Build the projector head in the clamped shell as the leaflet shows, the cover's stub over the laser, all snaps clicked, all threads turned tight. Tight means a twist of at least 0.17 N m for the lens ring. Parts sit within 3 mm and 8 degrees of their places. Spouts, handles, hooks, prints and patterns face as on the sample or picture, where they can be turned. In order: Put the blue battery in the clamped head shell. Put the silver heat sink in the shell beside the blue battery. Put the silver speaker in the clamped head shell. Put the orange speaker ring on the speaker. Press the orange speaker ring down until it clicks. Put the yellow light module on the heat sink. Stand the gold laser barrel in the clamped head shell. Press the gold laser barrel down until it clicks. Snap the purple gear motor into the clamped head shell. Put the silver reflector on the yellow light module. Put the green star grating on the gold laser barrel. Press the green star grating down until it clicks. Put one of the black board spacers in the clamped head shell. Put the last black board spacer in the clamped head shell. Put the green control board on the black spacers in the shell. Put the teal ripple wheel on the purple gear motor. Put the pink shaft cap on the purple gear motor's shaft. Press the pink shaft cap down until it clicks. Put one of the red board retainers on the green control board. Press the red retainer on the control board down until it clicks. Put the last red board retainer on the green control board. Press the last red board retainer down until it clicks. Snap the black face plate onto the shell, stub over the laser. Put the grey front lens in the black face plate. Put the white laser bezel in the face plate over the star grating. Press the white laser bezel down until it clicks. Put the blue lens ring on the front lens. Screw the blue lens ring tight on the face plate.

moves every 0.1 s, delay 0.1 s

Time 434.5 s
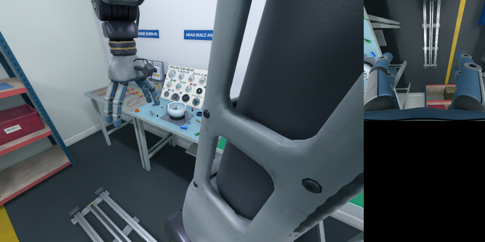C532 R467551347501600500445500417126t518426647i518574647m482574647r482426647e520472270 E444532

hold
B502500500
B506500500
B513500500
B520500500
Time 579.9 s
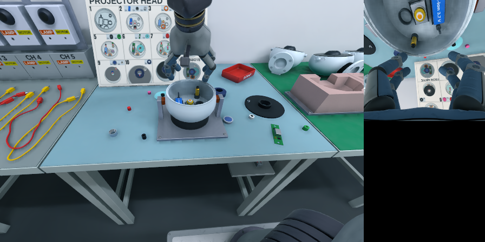C543 R509547359507591541401502513080t519457646i518553646m482542647r482458646e550466252 E496543

R494511516493491501500
R494517518489487500500t500501500
R493522519486484500500
R492527520486483499500
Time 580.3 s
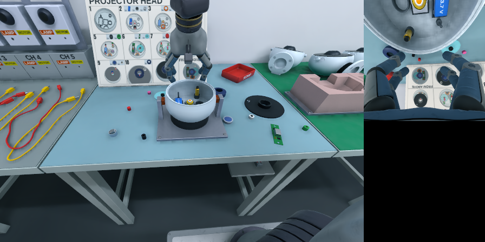C543 R507553366501596529400502496075t519454646i518545647m482544647r482456646e546466262 E496543

R493527519488485498500
R494523516490489498500
R496515511494493499500
R498508505497496499500
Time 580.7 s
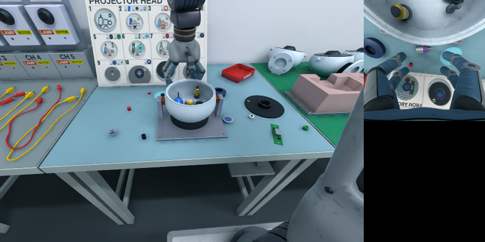C543 R504563373499599512403502477074t519455646i518545647m482544647r482456646e539469280 E496543

hold
hold
hold
hold
hold
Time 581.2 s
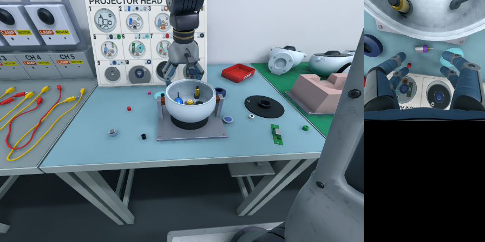C543 R503565374499599510403502474074t519455646i518545647m482544647r482456646e538470284 E496543

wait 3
R500503500500499501500t500503500i500497500m500497500r500503500
R500507499t500507500i500494500m500494500r500507500
R500511498499499501500t500510500i500491500m500490500r500510500
R499513498t500505500i500495500m500495500r500505500
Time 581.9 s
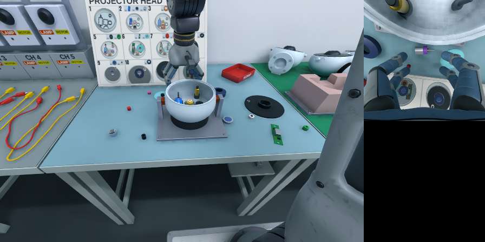C543 R503567373498599510404501473066t519460646i518542647m482541647r482460646e538470284 E496543

R500514499500500501500t500505500i500495500m500495500r500505500
R500512500t500501500i500498500m500498500r500502500
R500508500t500508499i500488498m500488498r500512498
R500504500t500501500i500499500m500499500r500501500
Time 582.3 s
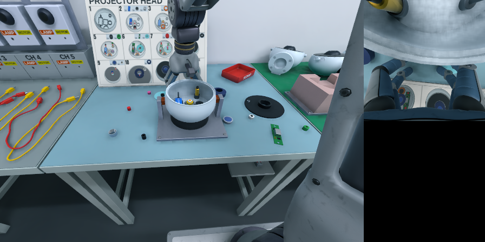C543 R503572373497599510404500473055t519465646i518536647m482535647r482466646e537471285 E496543

Rt500503500i500495500m500495500r500504500
Rt500498501i500503501m500504501r500496501
hold
Ri500502500
Rt500502500i500498500m500498500r500502500
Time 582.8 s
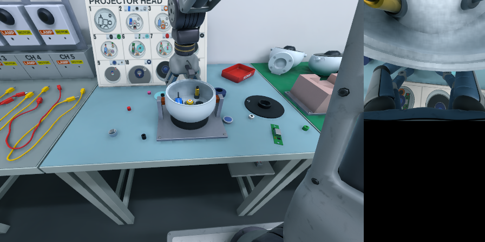C543 R503573373497599510404500473050t519467647i518532647m482533647r482467646e537471286 E496543

R500500500500499500500t500505500i500495500m500495500r500505500
Rt500506500
Rt500502500i500499500m500499500r500501500
Rt500504499i500494499m500495499r500504499
hold
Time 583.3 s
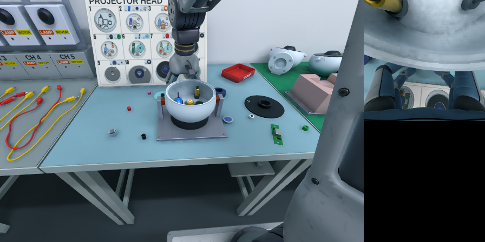C543 R503573373497599510404500472044t519471647i518530647m482529647r482471646e537471286 E496543

Rt500504499i500493499m500495499r500505499
Rt500504499
hold
Rm500499500
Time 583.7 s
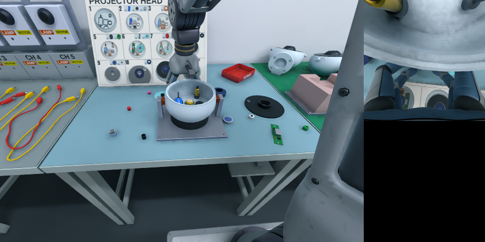C543 R503573373497599510404500472042t519471647i518530647m482524646r482476645e537471286 E496543

R500495500
R500489500500501500500
R501485502
R503486503500502500500
